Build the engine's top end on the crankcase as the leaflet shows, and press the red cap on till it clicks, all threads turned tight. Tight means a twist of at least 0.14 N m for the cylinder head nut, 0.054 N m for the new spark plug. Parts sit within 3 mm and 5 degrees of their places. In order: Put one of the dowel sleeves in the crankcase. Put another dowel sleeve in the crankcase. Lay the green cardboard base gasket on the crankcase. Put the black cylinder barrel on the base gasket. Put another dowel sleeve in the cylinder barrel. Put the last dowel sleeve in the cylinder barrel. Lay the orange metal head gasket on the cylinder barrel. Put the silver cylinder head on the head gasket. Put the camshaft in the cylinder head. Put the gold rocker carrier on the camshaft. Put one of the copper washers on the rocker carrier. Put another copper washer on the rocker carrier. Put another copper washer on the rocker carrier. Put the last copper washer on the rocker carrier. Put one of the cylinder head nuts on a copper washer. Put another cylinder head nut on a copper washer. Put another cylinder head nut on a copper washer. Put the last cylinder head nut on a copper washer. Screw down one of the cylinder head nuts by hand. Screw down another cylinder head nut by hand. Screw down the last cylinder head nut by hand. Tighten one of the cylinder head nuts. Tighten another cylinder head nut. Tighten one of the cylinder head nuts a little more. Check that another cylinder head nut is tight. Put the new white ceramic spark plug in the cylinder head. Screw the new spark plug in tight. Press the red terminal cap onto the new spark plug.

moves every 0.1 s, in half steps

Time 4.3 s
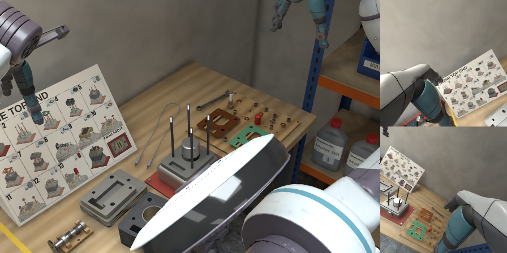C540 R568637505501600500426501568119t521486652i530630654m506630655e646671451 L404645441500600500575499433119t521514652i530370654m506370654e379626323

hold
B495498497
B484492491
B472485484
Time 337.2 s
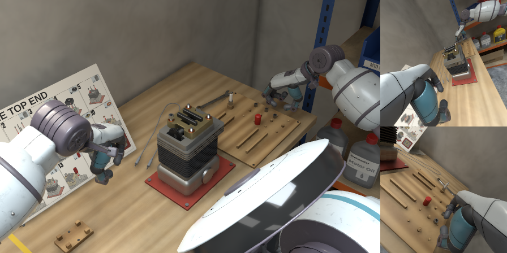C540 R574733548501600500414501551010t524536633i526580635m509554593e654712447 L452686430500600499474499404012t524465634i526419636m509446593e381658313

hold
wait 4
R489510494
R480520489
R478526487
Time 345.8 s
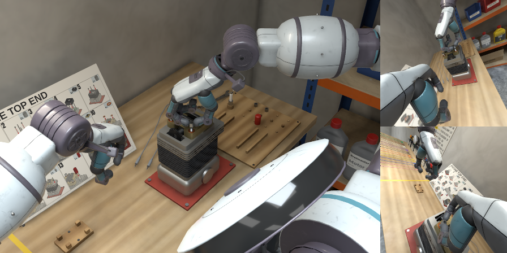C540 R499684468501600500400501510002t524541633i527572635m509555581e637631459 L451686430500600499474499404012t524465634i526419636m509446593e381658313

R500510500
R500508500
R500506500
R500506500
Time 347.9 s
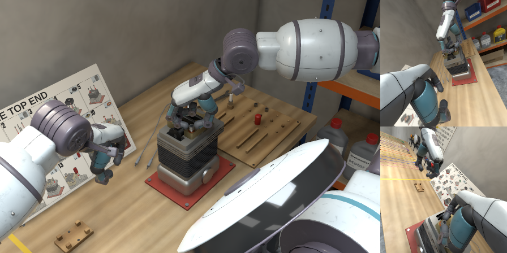C540 R499686468501600500400501510004t524540633i527574636m509555581e637632459 L451686430500600499474499404012t524465634i526419636m509446593e381658313

Rt500494500i499507499m500500504
Rt500496500m500500507
Rt500499500m500500508
Ri500501500m500500507
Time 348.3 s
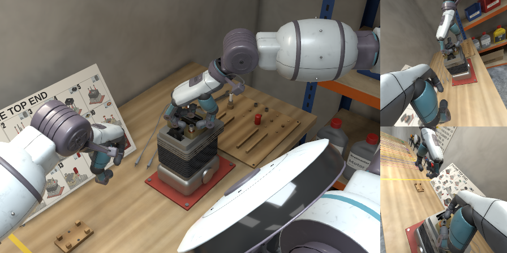C540 R499686468501600500400501510012t524535633i526581635m509554588e637632459 L451686430500600499474499404012t524465634i526419636m509446593e381658313

hold
hold
R502482500m499500501
R502466502500502502500t501502500i500498500m499500500
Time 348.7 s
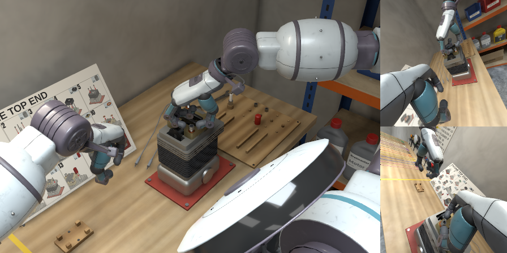C540 R499685468501600500400501510011t524536633i526581635m509554592e638631459 L451686430500600499474499404012t524465634i526419636m509446593e381658313

R510460512500510502500t501500500i500499500m500500501
R522466525500520500500t500501500i500499500m501500500
R535476539500530500500t500499500m500500501
R542488548500538500500
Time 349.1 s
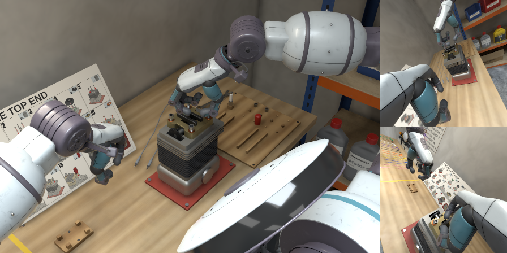C540 R503678473500600500403500523010t524537633i526580635m509554592e641633457 L451686429500600499474499404012t524465634i526419636m509446593e381658313

R545498553502540500500
R548508555502540498500i500501500
R555524564502540498500
R563540575502540500500
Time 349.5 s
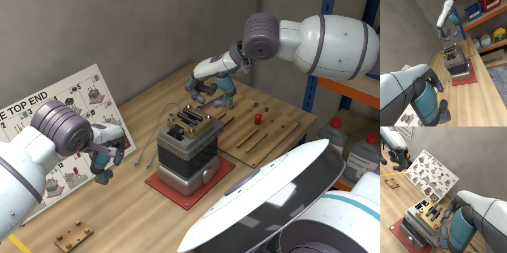C540 R513680484500600500413500549011t524536633i526580635m508554593e648642456 L451686429500600499474499404012t524465634i526419636m509446593e381658313

R568550580502540500500
R570554580500540498500
R570552580502540498500
R568552580502542498500e493644509
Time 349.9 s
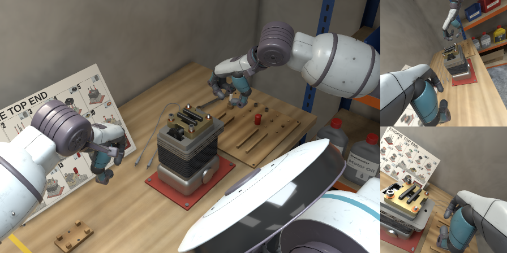C540 R526690501499600499430500572011t524536633i526581635m508554593e652670457 L452686430500600499474499404012t524465634i526419636m509446593e381658313

R568554578502542498500e494624499
R570554578501540496500e495594493
R570552578501540496500e500576488
R568552578501540496500e502554488
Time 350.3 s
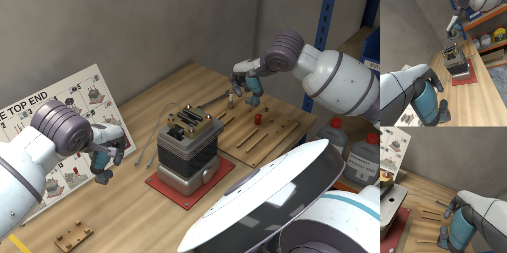C540 R540700517499600499453500588011t524536633i526581635m508554593e650693457 L451686430500600499474499404012t524465634i526419636m509446593e381658313

R568552580502542498500
R568554578502542498500
R567556576504540497500
R565558574504540497500
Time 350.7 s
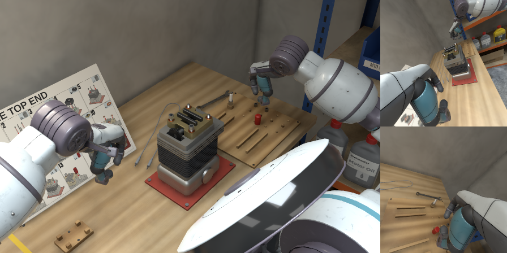C540 R553711533499600500481500598011t524536633i526581635m508554593e651702454 L451686430500600499474499404012t524465634i526419636m509446593e381658313

R560560569502540498500
R553564560502540498500
R547570553502540498500
R543570550502540498500
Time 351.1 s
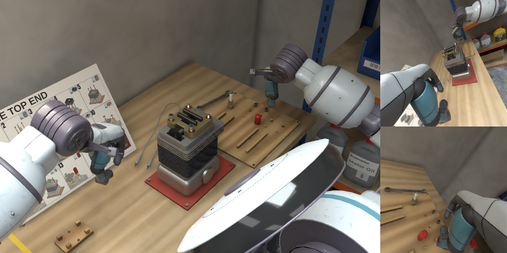C540 R564724546500600500509500600011t524536633i526581635m508554593e650704453 L451686430500600499474499404012t524465634i526419636m509446593e381658313

R535558541502532498500
R525542530502524498500
R515524516
R505508505502504498500
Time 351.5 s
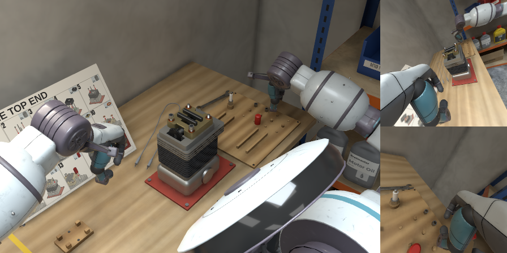C540 R569733553500600500526500596011t524536633i526581635m508554593e649705454 L451686430500600499474499404012t524465634i526419636m509446593e381658313

hold
hold
hold
hold
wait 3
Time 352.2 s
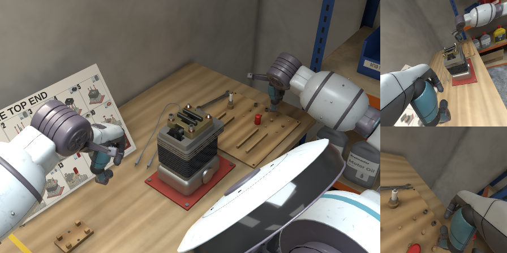C540 R570733553501600500527499596011t524536633i526581635m508554593e649704454 L451686430500600499474499404012t524465634i526419636m509446593e381658313

R483514505500504502500
R467528508500506502500
R471534507
R487528504e493502505
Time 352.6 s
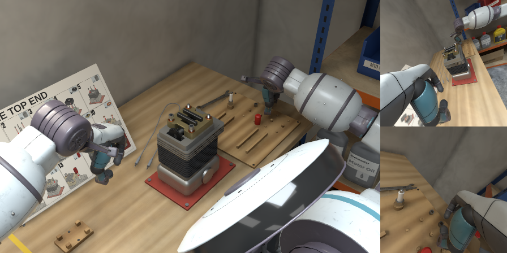C540 R565738554501600500529499596011t524536633i526581635m508554593e646705457 L451686430500600499474499404012t524465634i526419636m509446593e381658313

R498516500e500500500
hold
hold
hold
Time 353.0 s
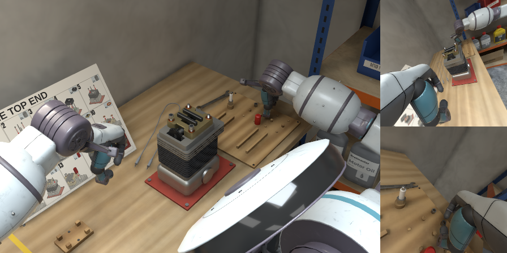C540 R565740554500600501529499596011t524536633i526581635m508554593e647705457 L452686429500600499474499404012t524465634i526419636m509446593e381658313

R500502500
R500504500
R500506500
R500508500
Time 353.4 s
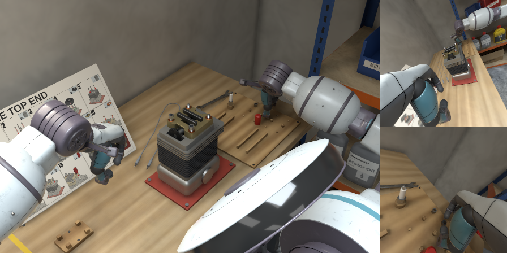C540 R565741554500600501529499596011t524536633i526581635m508554593e647705456 L452686430500600499474499404012t524465634i526419636m509446593e381658313

R500510500
R500500500
Ri500500501
hold
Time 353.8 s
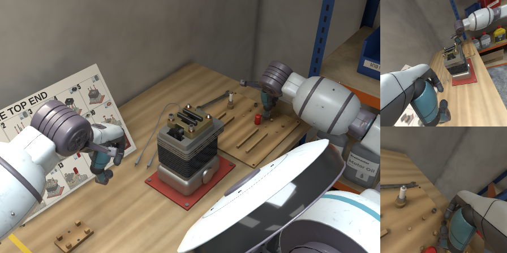C540 R565741554500600501529499596011t524536633i526581635m508554593e647705456 L451686430500600499474499404012t524465634i526419636m509446593e381658313

hold
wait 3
Rt500503500i500496500
Rt500505500i500495500
hold
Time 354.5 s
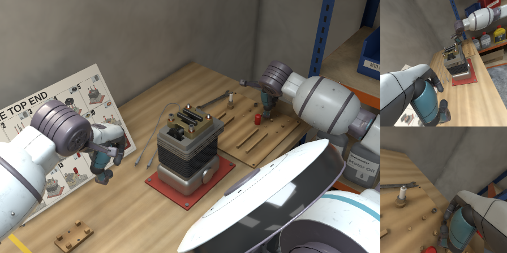C540 R565741554500600501529499596006t524539633i526577635m508554593e647705456 L451686430500600499474499404012t524465634i526419636m509446593e381658313

Ri501495500
Ri501495500
Rt500502500
Rt500499500i499500500
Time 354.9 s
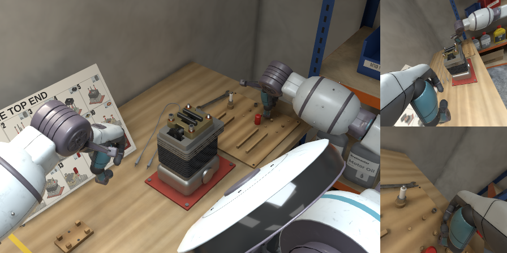C540 R565741554500600501529499596003t524541633i527573635m508554593e647705456 L451686430500600499474499404012t524465634i526419636m509446593e381658313

Rt500501499i500499499m500500497
Rm500499496
R500502500t501504499i501496499
Rm500500496
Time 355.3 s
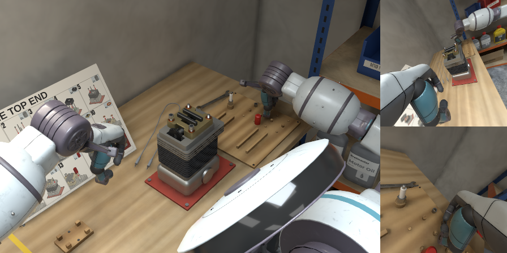C540 R565741554500600501529499596002t524541632i527572635m508554590e647705456 L451686430500600499474499404012t524465634i526419636m509446593e381658313

R500502500m500500496
Rt500503499m500500496
Rm500500496
Rm500500496
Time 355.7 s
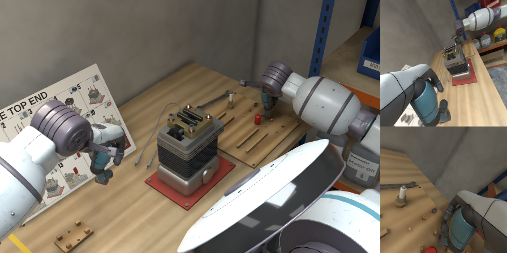C540 R565741554500600501529499596001t524542633i527572635m508554584e647705456 L451686429500600499474499404012t524465634i526419636m509446593e381658313

hold
Rt501503499m500501498
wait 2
R500498500
R500492500
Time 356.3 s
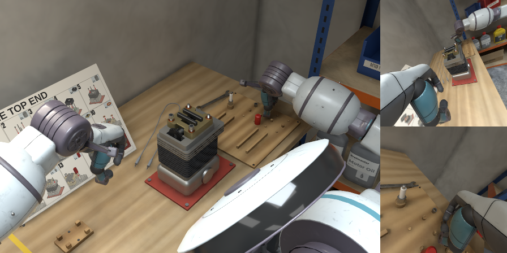C540 R565741554500600501529499596001t524542633i527572635m508555581e647705456 L451686430500600499474499404012t524465634i526419636m509446593e381658313

R500478500
R500464500500498500500
R493454493500490500500
R484452487498478500500
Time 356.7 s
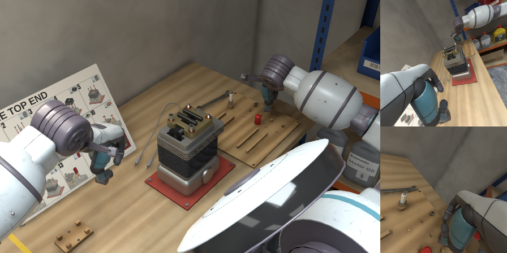C540 R564734553500600500525500597001t524542633i527572635m508555581e647703457 L451686430500600499474499404012t524465634i526419636m509446593e381658313

R479454481500468500500
R476456480500464500500
R469460475500462500500
R463456470498460500500
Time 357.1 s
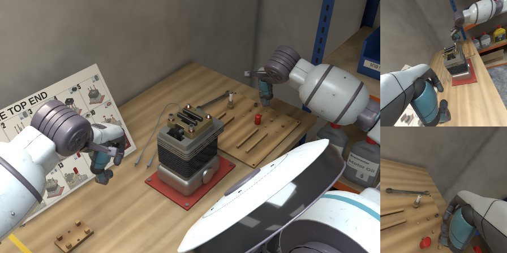C540 R558725548501600500499500600001t524542633i527572635m508555581e649700456 L452686430500600499474499404012t524465634i526419636m509446593e381658313

R450452458498460500500
R438444445498460500500
R431442438500460502500
R429444439500462502500
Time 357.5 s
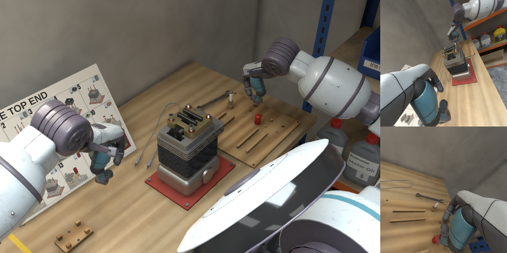C540 R546713536501600501470500595001t524542633i527572635m508555581e649695457 L451686429500600499474499404012t524465634i526419636m509446593e381658313

R439454447498466500500
R448460456498472500500
R455464461498474502500e495470509
R455464461498474502500e480502515
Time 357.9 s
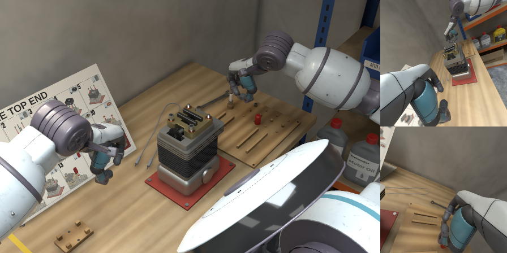C540 R535705527501600501451500587001t524542633i527572635m508555581e649685459 L451686429500600499474499404012t524465634i526419636m509446593e381658313

R451466460498472502500e467528522
R448466458498468502500
R448466456498464500500
R448464454498462500500
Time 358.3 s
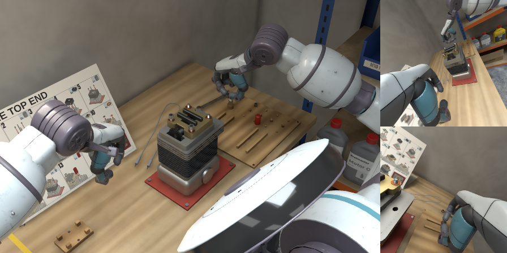C540 R525698518501600500432500573001t524542633i527572635m508555581e642691464 L452686430500600499474499404012t524465634i526419636m509446593e381658313

R448464454498460500500
R448466454498460500500
R448468454498462500500
R448468454498462500500
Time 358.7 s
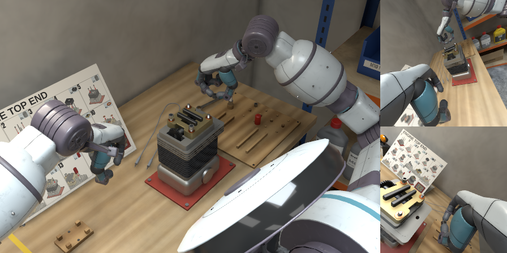C540 R514691508501600500414501551001t524542633i527572635m508555581e630698470 L452686430500600499474499404012t524465634i526419636m509446593e381658313

R448466456498460500500
R446466454500460500500t502503500i500497499
R446466454500460500500
R448470456498462500500
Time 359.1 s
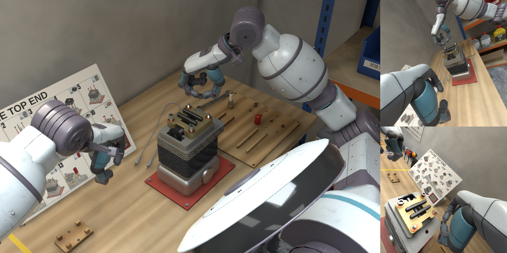C540 R503683498501600501403501525001t525542634i527572635m508555581e615701476 L451686430500600499474499404012t524465634i526419636m509446593e381658313

R455480461498466500500
R465492469498474500500
R481506483
R495514495
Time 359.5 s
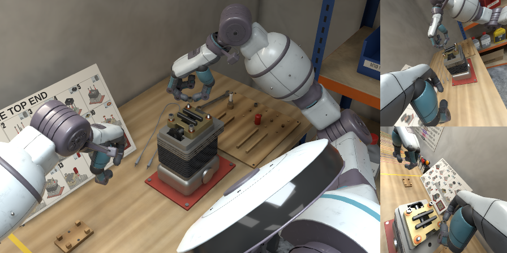C540 R497683493501600500401501510001t525542634i527572635m508555581e605703479 L451686430500600499474499404012t524465634i526419636m509446593e381658313

R502510500500500500500
hold
hold
hold
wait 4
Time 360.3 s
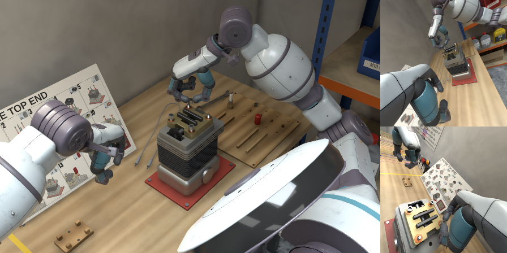C540 R497683493501600500401501510001t525542634i527572635m508555581e605703479 L452686430500600499474499404012t524465634i526419636m509446593e381658313

hold
R496500501500498502500
R494500501
R492500501
R494500503
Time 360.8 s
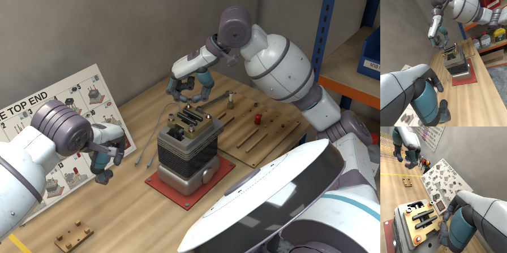C540 R496683493501600500400501509001t525542634i527572635m508555581e605703479 L452686430500600499474499404012t524465634i526419636m509446593e381658313

R496500503
hold
R500500500
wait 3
R500502498
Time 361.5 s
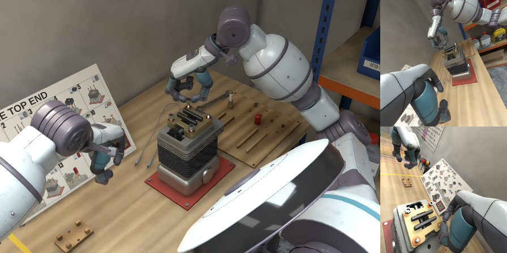C540 R496683493501600500400501509001t525542634i527572635m508555581e604703479 L451686430500600499474499404012t524465634i526419636m509446593e381658313

R500504498
R500506500t500504498
R500506500
R500506500
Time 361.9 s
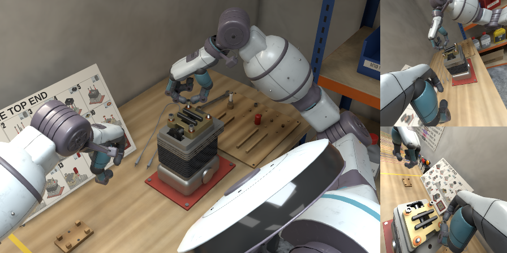C540 R496685493501600500400501509001t524542633i527572635m508555581e605704479 L451686430500600499474499404012t524465634i526419636m509446593e381658313

R500506500
R500506500
R500506500
R500506500
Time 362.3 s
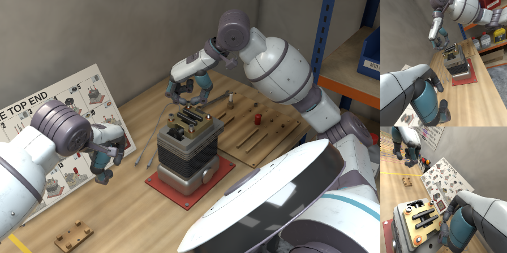C540 R496686493501600500400501509001t524542633i527572635m508555581e605704478 L451686430500600499474499404012t524465634i526419636m509446593e381658313

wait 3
Rt500502499i500498499
Rt500501500i500499500
Rt500499500i500501500
Rt500499500
Rt500499500i500502500
Rt500499500
Rt500494500i499505500m500500501
Rt500492500i499507500m500499506
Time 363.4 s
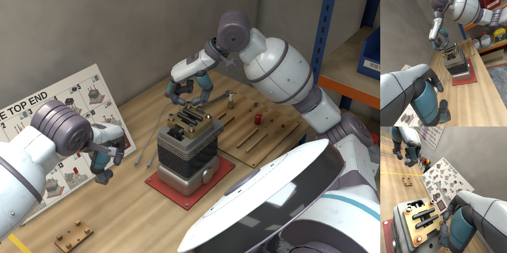C540 R496686493501600500400501509005t524539633i527575636m508555581e606705478 L451686430500600499474499404012t524465634i526419636m509446593e381658313

Rt500495500m500500507
Rt500499500m500500507
Rt500502500m500500506
hold
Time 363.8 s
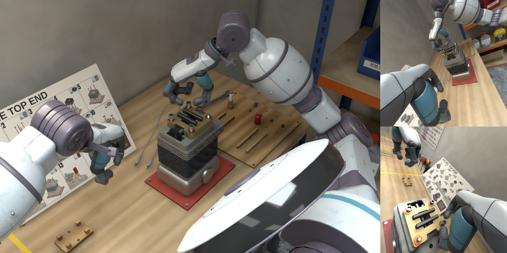C540 R496686493501600500400501509012t524535633i526581636m508554590e606705478 L451686430500600499474499404012t524465634i526419636m509446593e381658313

hold
R500484500m500500501
R503468504500502500500
R522468525500510500500
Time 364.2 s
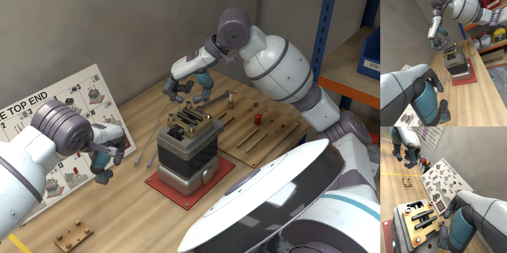C540 R496683494500600500400500510011t524536633i526581636m508554592e604703479 L452686430500600499474499404012t524465634i526419636m509446593e381658313

R544484547500518500500
R562508567500522502500
R569530576500524500500
R570546578502522500500
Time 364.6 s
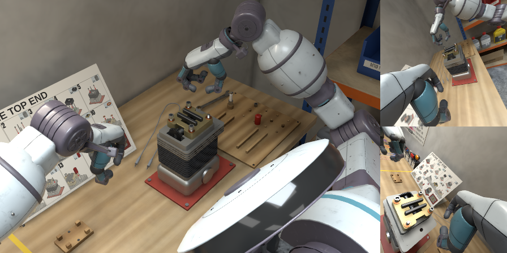C540 R507684506500600500403500524011t524536633i526581636m508554592e615701476 L452686430500600499474499404012t524465634i526419636m509446593e381658313

R567554576502520500500
R567558574502518500500
R567556574502518500500
R567556574502518500500
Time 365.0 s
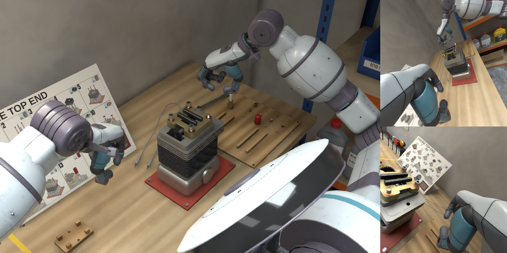C540 R520695522500600500407500537011t524536633i526581636m508554592e630700469 L451686430500600499474499404012t524465634i526419636m509446593e381658313

R567556574500520500500
R567556574500520500500
R567556574502518500500
R565556574502518498500
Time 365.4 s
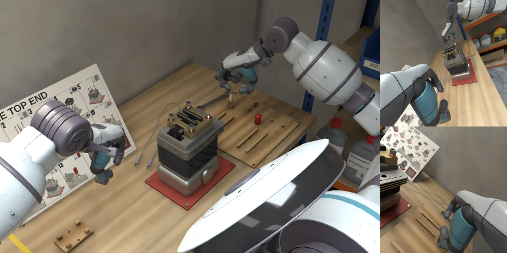C540 R534707537500600500413500549011t524536633i526581636m508554592e640697464 L451686430500600499474499404012t524465634i526419636m509446593e381658313

R565556574502518498500
R565560572502518500500
R564562570502520500500
R562568569502522500500
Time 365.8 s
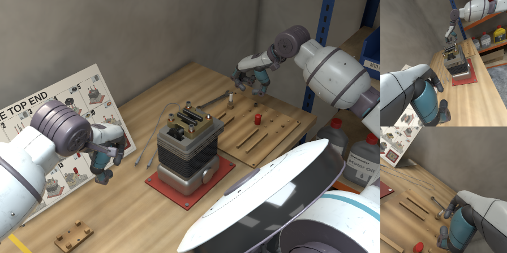C540 R548719552500600500420500560011t524536633i526581636m508554592e644698461 L451686430500600499474499404012t524465634i526419636m509446593e381658313

R557570563502522500500
R545564551502518500500
R532546535502514498500
R515524520
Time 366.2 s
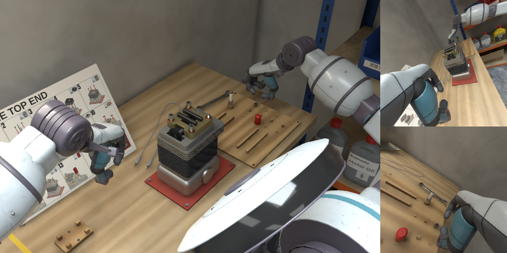C540 R557732564500600500429500570011t524536633i526581636m508554592e644702459 L452686430500600499474499404012t524465634i526419636m509446593e381658313

hold
R500500500500502500500
R500500498
hold
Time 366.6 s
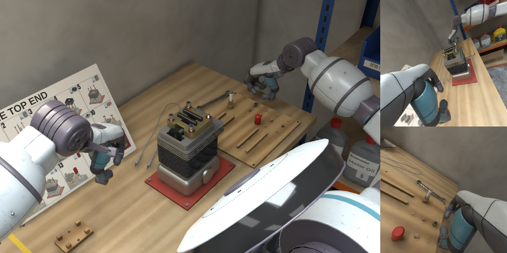C540 R558733564501600500430500571011t524536633i526581636m508554592e644703459 L451686429500600499474499404012t524465634i526419636m509446593e381658313

hold
hold
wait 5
R495504497500512500500
R493510493500526500500
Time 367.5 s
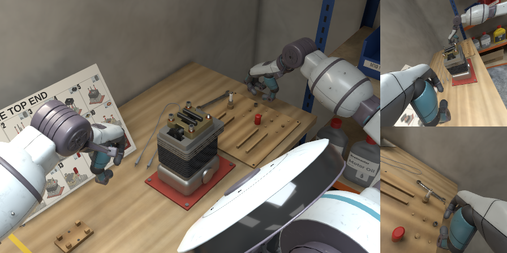C540 R558733564501600500432500573011t524536633i526581636m508554592e644703459 L451686430500600499474499404012t524465634i526419636m509446593e381658313

R490514491502534500500
R490514491502536500500
R492514491500532500500
R495516493500526500500
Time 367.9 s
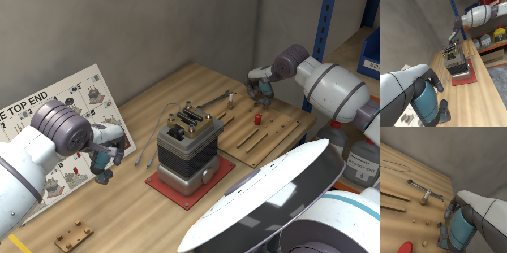C540 R556736562501600501452500587011t524536633i526581636m508554592e646703458 L451686429500600499474499404012t524465634i526419636m509446593e381658313

R495520497500516500500e502502498
R498522498
hold
hold
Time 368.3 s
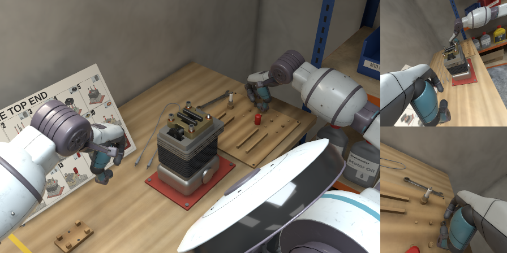C540 R555740562501600500458500591011t524536633i526581636m508554592e646704457 L451686430500600499474499404012t524465634i526419636m509446593e381658313

R500500500
hold
hold
R500504500
R500508500
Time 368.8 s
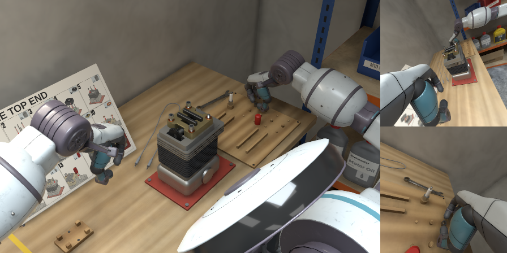C540 R555740562501600500458500591011t524536633i526581636m508554592e646704457 L451686430500600499474499404012t524465634i526419636m509446593e381658313

R500510500
R500508500
R500500500
Ri500499500
